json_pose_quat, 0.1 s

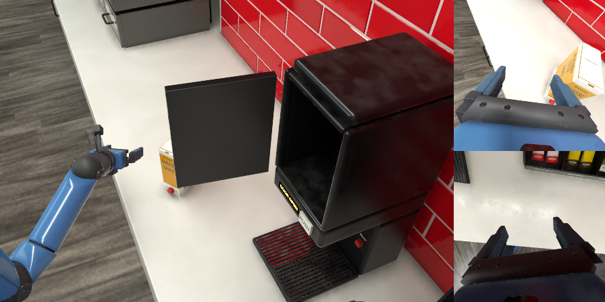R 680 -215 1144, 6 0 -100, 30 -95 2, 94. L 466 614 1082, 52 69 -51, 82 -56 8, 94. Camera 370 -398 2008, 29 66 -69, 92 -40 0
{"right": {"position": [0.680, -0.215, 1.144], "rotation": [0.005, 0.988, 0.154, 0.030], "gripper": 0.094}, "left": {"position": [0.466, 0.614, 1.082], "rotation": [0.200, -0.760, -0.423, -0.451], "gripper": 0.094}}

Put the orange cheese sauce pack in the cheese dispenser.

{"left": {"position": [0.480, 0.579, 1.065], "rotation": [0.219, -0.745, -0.344, -0.529]}}
